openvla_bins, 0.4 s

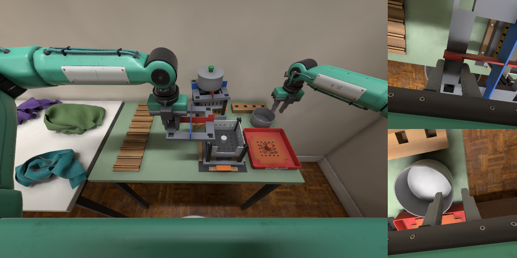R 414 -94 702, 0 63 77, 100 1 -1, 30. L -76 -10 492, -1 64 77, 100 2 0, 27. Base. Head 0 50. Camera 572, 0 -64 -77

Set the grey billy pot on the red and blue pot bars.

128 128 128 128 128 128 69 195 123 113 128 128 128 1 128 128 128 128 128
